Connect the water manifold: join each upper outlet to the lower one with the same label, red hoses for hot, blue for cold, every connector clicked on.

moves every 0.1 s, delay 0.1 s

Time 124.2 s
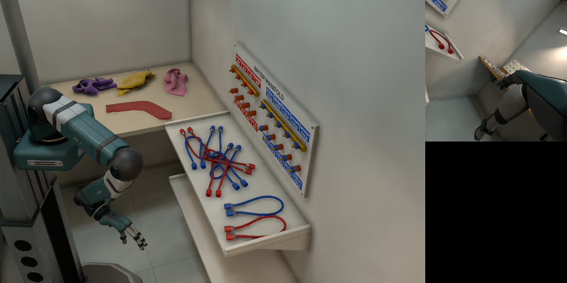C536 R433800511540588475570453446096t515488623i521606624m504606625e440703501

R500518500e500519500
R500521500e500521500
R500520500e500521500
R500521500e500521500
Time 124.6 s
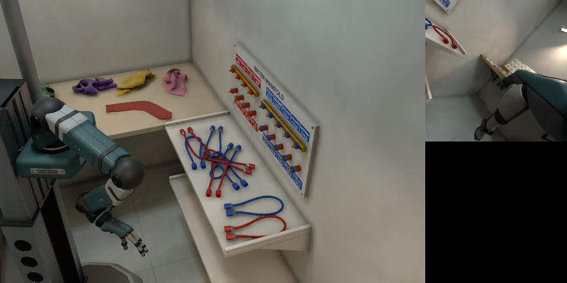C536 R433808511540588475570453446096t515488623i521606624m504606625e440712501

R500521500e500521500
R500521500e500521500
R500520500e500521500
R500521500e500521500
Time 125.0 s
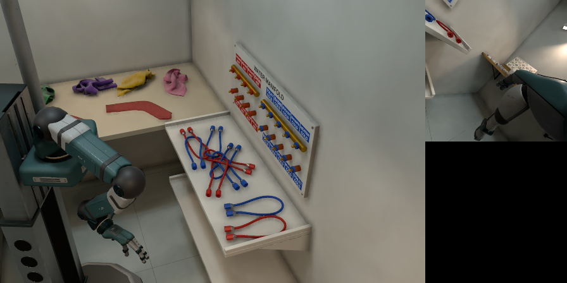C536 R433818511540588475570453446096t515488623i521606624m504606625e440723501

R500519500e500519500
R500514500e501515499
R500508500
R500503500
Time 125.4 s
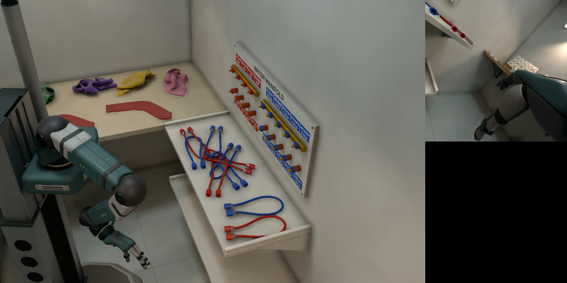C536 R433825511540588475570453446096t515488623i521606624m504606625e441728501

hold
hold
R500501500
hold
B500500501
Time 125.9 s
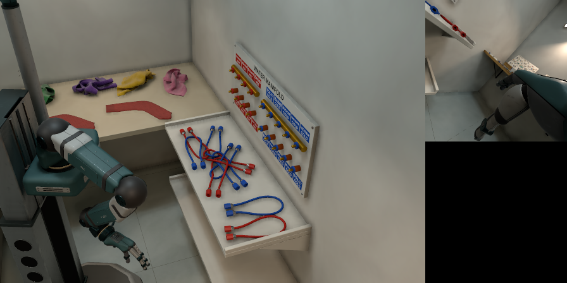C536 R433825511540588475570453446096t515488623i521606624m504606625e441729501

B500500506
B500500516
B500500529
B500500540
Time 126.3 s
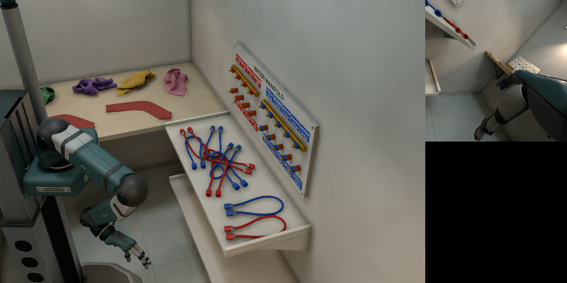C536 R434826513541588476571453448096t515488623i521606624m504606625e441729502

B500500549
B500500558
R500500501 B500500566
B500500572
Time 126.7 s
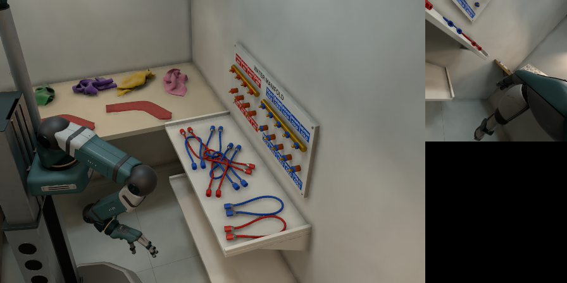C536 R439826525544588482578453460096t515488623i521606624m504606625e447729514

B500500577
B500500580
B500500581
B500500581
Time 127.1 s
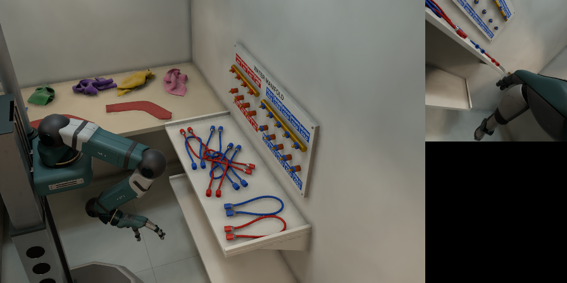C536 R442826547547588494586453481096t515488623i521606624m504606625e453729541

B500500580
B500500577
B500500572
B500500565
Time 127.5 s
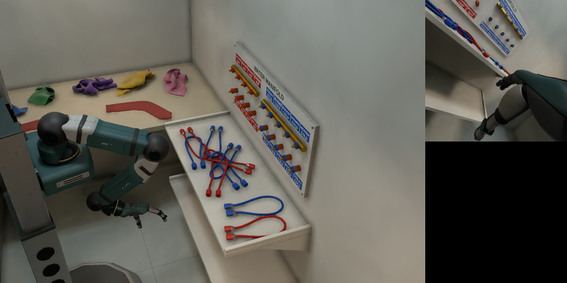C536 R441826564547588504588453499096t515488623i521606624m504606625e453729557

B500500557
B500500549
B500500538
B500500528
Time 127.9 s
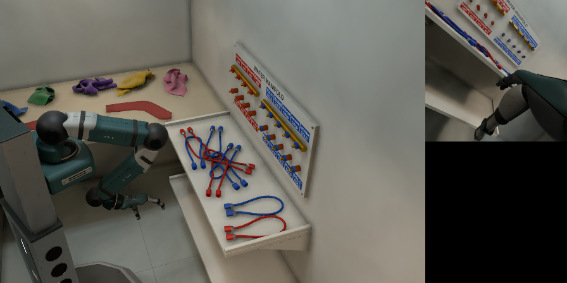C536 R437826577546588511587453513096t515488623i521606624m504606625e451729574

R501500500 B500500516
B502500507
B511500501
R500500500 B523500499
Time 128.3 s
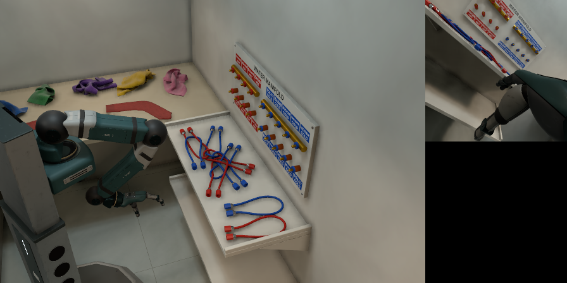C536 R437825581546588513586453517096t515488623i521606624m504606625e449729579

B528500499
B521500500
hold
hold
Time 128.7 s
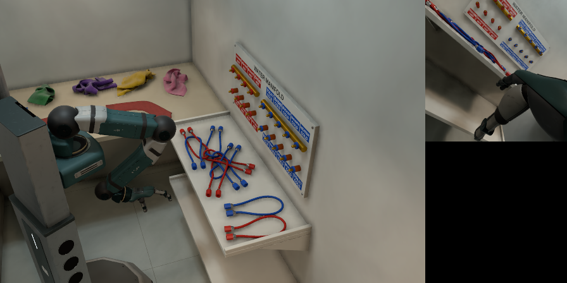C536 R444826588545588513587453517096t515488623i521606624m504606625e456729586

B500500500
B503500500
B505500500
B506500500
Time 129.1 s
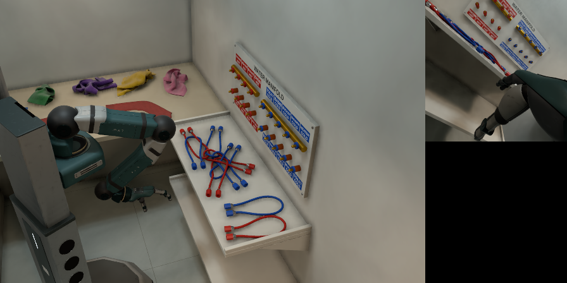C536 R444826588546588513587453517096t515488623i521606624m504606625e456729586

B506500500
B507500500
B508500500
B509500500
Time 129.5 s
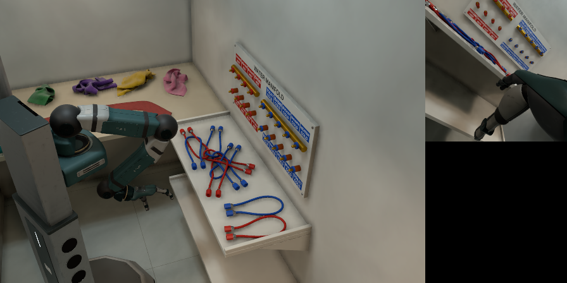C536 R446825590546588513587453517096t515488623i521606624m504606625e458729588

B509500500
B509500500
B510500500
B511500500
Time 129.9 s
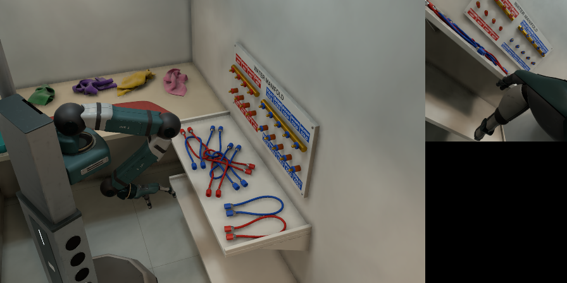C536 R448825593546588513587453517096t515488623i521606624m504606625e461729591

B511500500
B511500500
B511500500
B511500500
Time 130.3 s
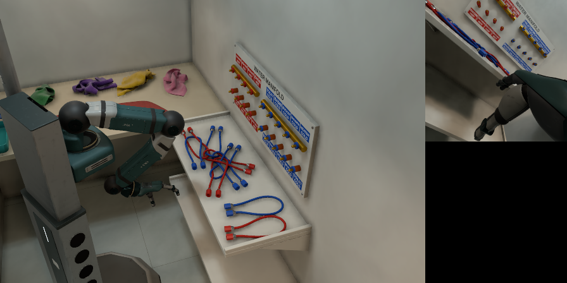C536 R452825596546588513587453517096t515488623i521606624m504606625e464729594

B511500500
B511500500
B510500501
B509500501
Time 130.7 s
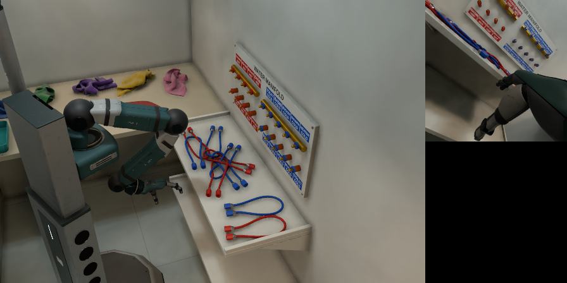C536 R455826599546588513587453517096t515488623i521606624m504606625e467729598

B509500500
B509500500
B508500500
B507500500
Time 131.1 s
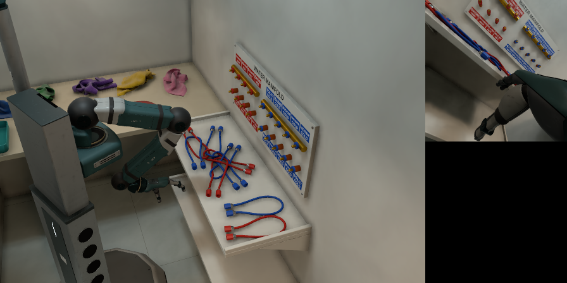C536 R457826602546588513587453517096t515488623i521606624m504606625e470729600

B506500500
B505500500
B504500500
B503500500
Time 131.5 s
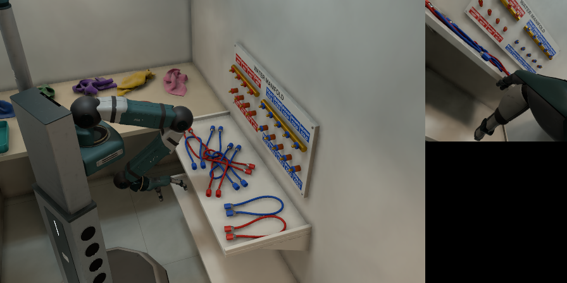C536 R459826604546588513587453517096t515488623i521606624m504606625e472729602

B502500500
hold
B501500500
hold
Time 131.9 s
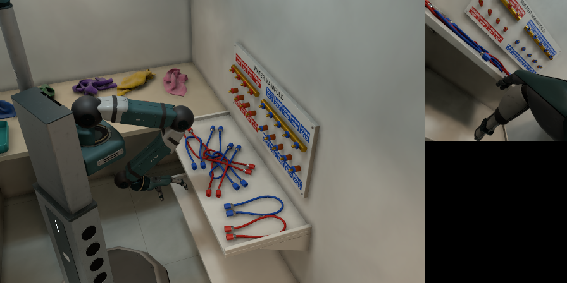C536 R460826604546588513587453517096t515488623i521606624m504606625e472729603

B502500500
B503500500
B504500500
B505500500
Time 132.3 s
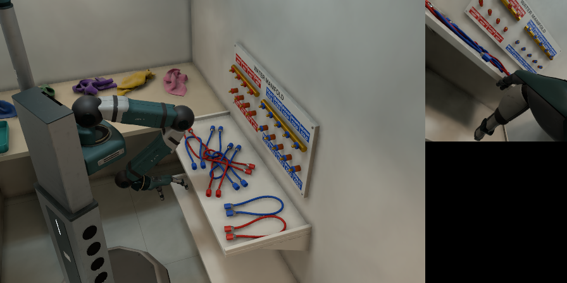C536 R460825605546588513587453517096t515488623i521606624m504606625e473729604

B505500500
B505500500
B505500500
B505500500
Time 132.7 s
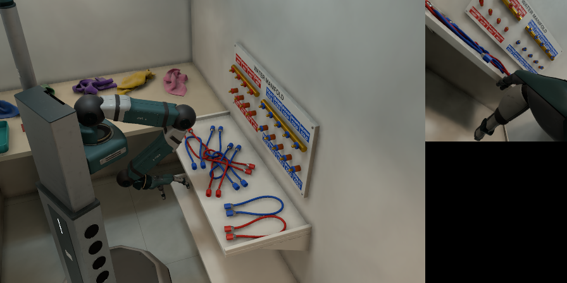C536 R462826606546588513587453517096t515488623i521606624m504606625e474729605

B504500500
B504500500
hold
hold
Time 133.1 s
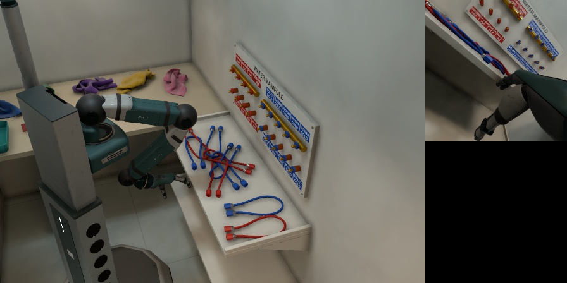C536 R463825608546588513587453517096t515488623i521606624m504606625e476729606

hold
hold
hold
hold
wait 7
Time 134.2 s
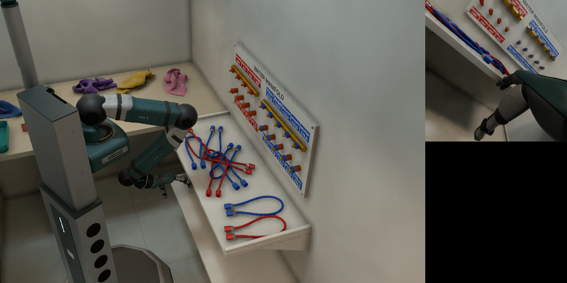C536 R463826608546588513587453517096t515488623i521606624m504606625e476729607

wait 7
R512483503499501510500t500506501i500494501m500493500
R524467506497501520500t500512501i500488501m500488500
R531458509496501523500t500513501i500491499m500489500
R536459513495499523500t500513500i501496498m500492499
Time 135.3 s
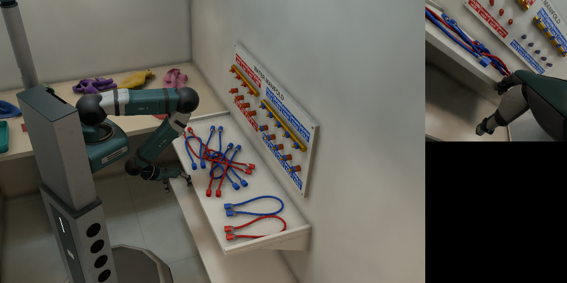C536 R467818609529595510594470517074t515496624i520586627m504585625e478711607

R539460518494497524500t500512500i501495499m500489500
R537464524492494525500t500512500i501490500m500488500
R536466532490489524500t500512500i500488500m500489500
R533470543491487520500t500512500i500495500m500495500
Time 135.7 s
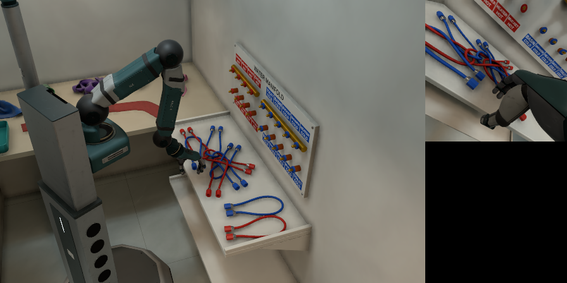C536 R481802617496600502597504524048t515511624i521575625m504573625e465664607

R522475554495488513500t500511500i500496500
R508482561500491506500t500502500i500496500m500498500
R495487564506494499500t501515497i499486497m500494498
R487490565510496495500t500504499i500497499m500499499
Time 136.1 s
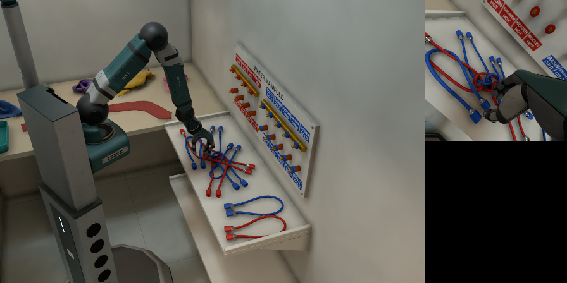C536 R489793639481598495590520539033t515521624i521569625m504569625e452652614

R483492564513498494500t501517496i500491498m500496499
R482493564514499495500t499496501i500507501m500503501
R482493563515499496500i500506501
R483493563515499497500
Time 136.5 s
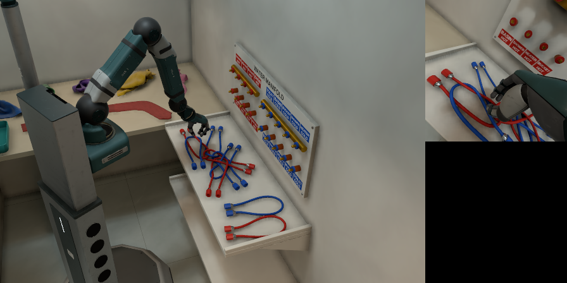C536 R483789666488599512590506544020t515530623i521564624m504567624e445652626

R483493563516500498500i500503501
R484494559516500499500
R486496549514500499500
R490497535510500500500
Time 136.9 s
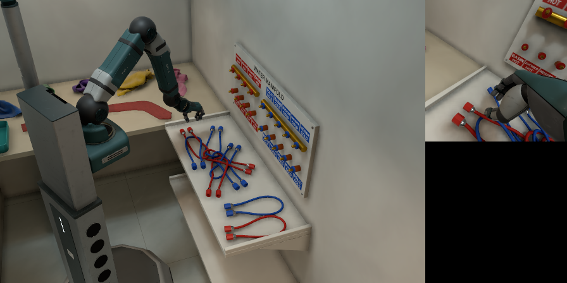C536 R477785692491594532589494544030t515524624i521570625m504569625e439655636

R494499517
R497500504502500500500
hold
hold
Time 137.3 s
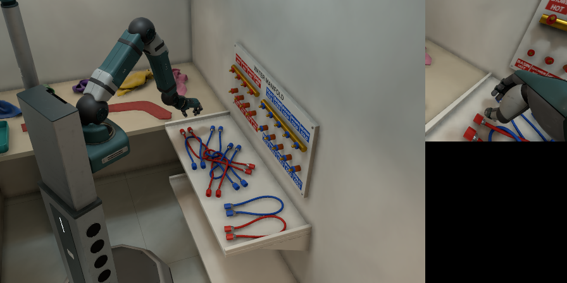C536 R475785698491592538589491544030t515524624i521570625m504569625e437657640

R502523495500501500500
R504544489500502500500
R504545489500502500500
R503531492500502500500
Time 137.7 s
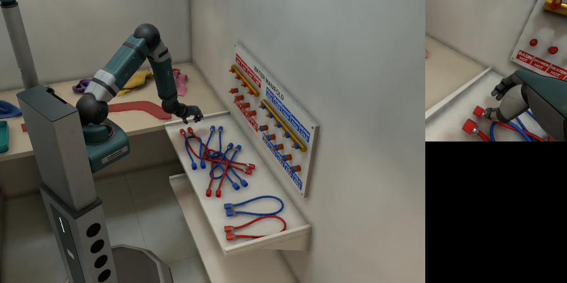C536 R476796696491592538590491542030t515524624i521570625m504569625e441664643

R501515495
hold
hold
hold
R497512510502500500500t501501500i500499500
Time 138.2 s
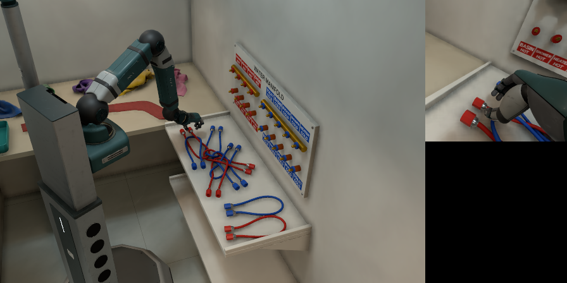C536 R476802694492592539591491541030t515524624i521570625m504569625e445671645

R494523519504500501500
R495524517504500501500
R498517509502499500500
R499509503
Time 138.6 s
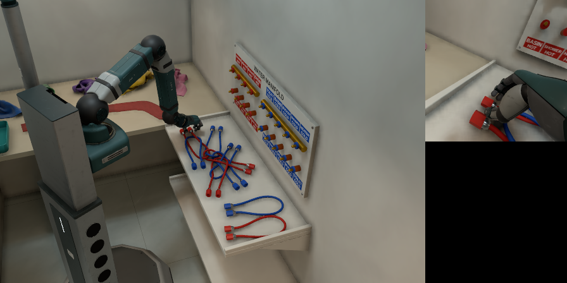C536 R475809700491590542591490541029t515525624i521569625m504569625e445679650

hold
R500503500500500500500t499499501m500500501
Rt499498501
hold
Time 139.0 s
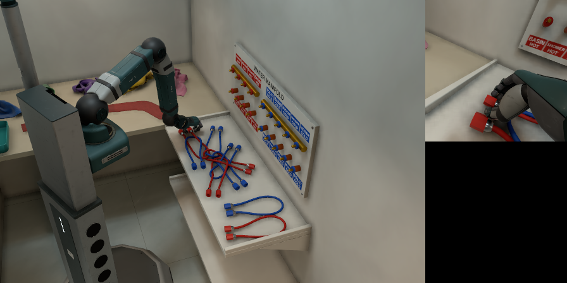C536 R475810700491590543590489542028t516526624i521569625m504569625e445681651

R500501501
R500499501
R500499500t499497500
Rt499498500
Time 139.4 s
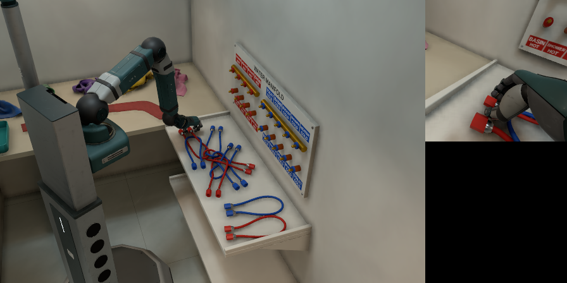C536 R475810701491590542590489542030t515524625i521569625m504569626e445681651

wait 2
Rt500501500
Rt500504500i500489500m500488500
Rt500514500
Rt500512500i500490500m500489499
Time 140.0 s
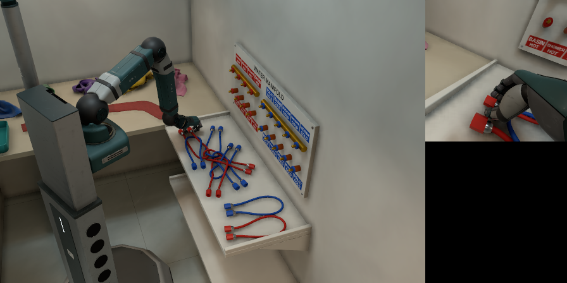C536 R475810701491590543590489542023t515526625i521564626m504564626e445681650

Rt501514499i500493499m501489498
Rt501520496i500489498m501486496
Rt502527492i499487496m501484494
Rt502533489m501483492
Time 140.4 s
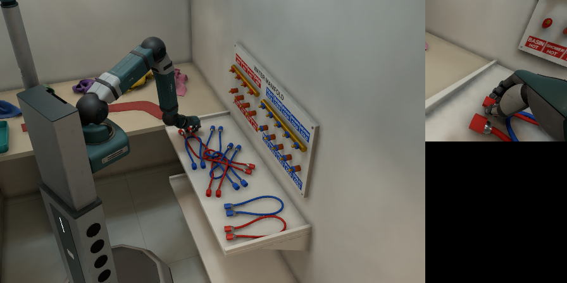C536 R475810700491590543590489542016t515529626i522561627m504559627e445680650

Rt502535488i499488496m501483490
Rt501536486m500484490
hold
hold
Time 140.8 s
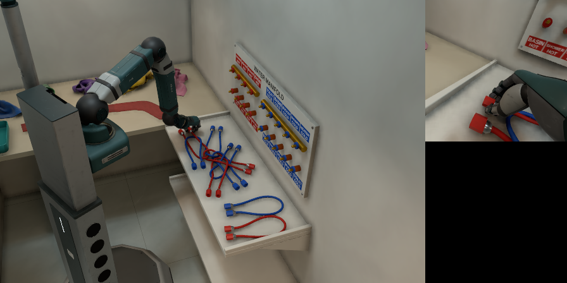C536 R475810700491590543590489542015t515530626i522561627m504559626e445680650

R501490498
R502477496500502501500
R505461495501504503500
R508450494501507505500
